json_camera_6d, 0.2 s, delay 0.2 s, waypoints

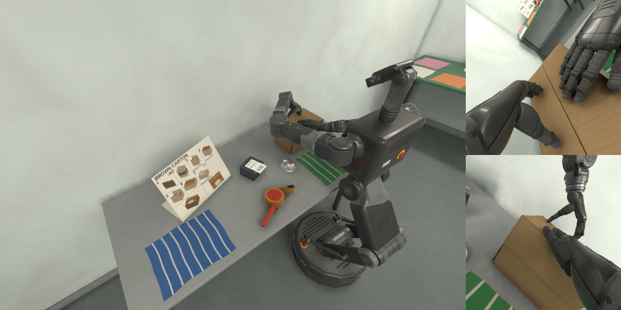R 501 -137 1488, -25 50 83, -69 -69 21, 30, tips 56 104 74, 27 144 96, 5 153 102, -17 145 98, -40 123 85. L 410 -264 1540, -3 59 81, -85 40 -33, 96, tips 15 13 123, 22 -106 124, 4 -106 125, -12 -107 121, -28 -104 102. Base. Camera 1876, -8 -74 -67
{"right": {"position": [0.501, -0.137, 1.488], "rotation": [-0.681, 0.519, -0.516, -0.688, -0.694, 0.211], "gripper": 0.030, "thumb": [0.056, 0.104, 0.074], "index": [0.027, 0.144, 0.096], "middle": [0.005, 0.153, 0.102], "ring": [-0.017, 0.145, 0.098], "little": [-0.040, 0.123, 0.085]}, "left": {"position": [0.410, -0.264, 1.540], "rotation": [0.521, 0.698, -0.491, -0.853, 0.403, -0.332], "gripper": 0.096, "thumb": [0.015, 0.013, 0.123], "index": [0.022, -0.106, 0.124], "middle": [0.004, -0.106, 0.125], "ring": [-0.012, -0.107, 0.121], "little": [-0.028, -0.104, 0.102]}, "base": [0.000, 0.000, 0.000]}

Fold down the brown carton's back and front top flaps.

{"right": {"position": [0.501, -0.135, 1.490], "rotation": [-0.682, 0.515, -0.520, -0.694, -0.680, 0.236], "gripper": 0.029, "thumb": [0.056, 0.104, 0.074], "index": [0.027, 0.144, 0.096], "middle": [0.005, 0.150, 0.106], "ring": [-0.017, 0.144, 0.099], "little": [-0.040, 0.123, 0.086]}, "left": {"position": [0.410, -0.261, 1.543], "rotation": [0.519, 0.694, -0.499, -0.854, 0.396, -0.338], "gripper": 0.088, "thumb": [0.015, 0.012, 0.123], "index": [0.021, -0.096, 0.126], "middle": [0.004, -0.107, 0.126], "ring": [-0.012, -0.108, 0.121], "little": [-0.028, -0.105, 0.102]}, "base": [0.000, 0.000, 0.000]}
